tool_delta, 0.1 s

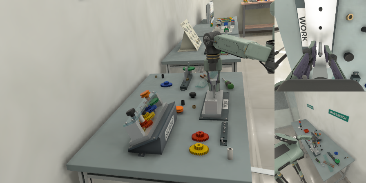R 338 486 1378, 0 100 0, -95 0 30, 21. Base. Camera 568, -4 32 95, 99 11 0

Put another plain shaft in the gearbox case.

B500500500
